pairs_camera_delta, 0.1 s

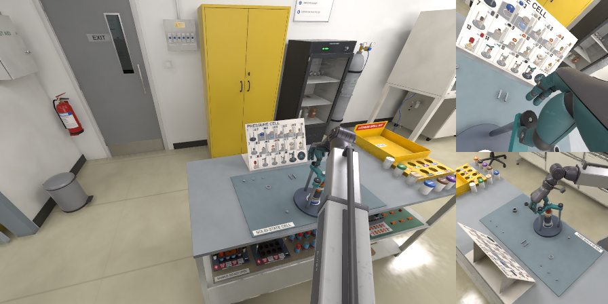R 419 45 873, 1 82 57, 3 -57 82, 44, tips 12 16 122, 24 74 123, 6 75 123, -8 32 78, -18 32 70. Base. Camera 757, 0 -82 -57

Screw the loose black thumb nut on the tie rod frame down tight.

position x=+8 y=+7 z=-8 rotation rx=+0.1 ry=+0.1 rz=+0.2 grip=-5 thumb thumb_x=+6 thumb_y=+6 thumb_z=+0 index index_x=+0 index_y=+0 index_z=+0 middle middle_x=+0 middle_y=+0 middle_z=+0 ring ring_x=+0 ring_y=+0 ring_z=+0 little little_x=+0 little_y=+0 little_z=+1 | base forward=+0 left=+0 turn_left=+0.0
